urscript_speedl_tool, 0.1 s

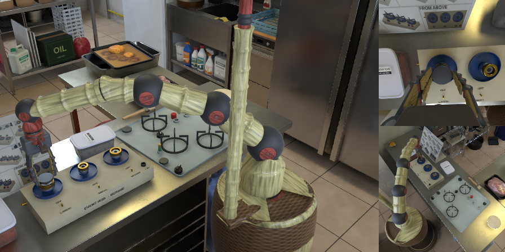R -535 937 1117, 0 100 0, 76 0 65, 58. Camera 1960, 0 54 84, 100 -1 0

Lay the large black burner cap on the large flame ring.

speedl(in_tool([0.000, 0.003, 0.018, 0.00, 0.00, 0.00]), a=5)
rq_move(161)
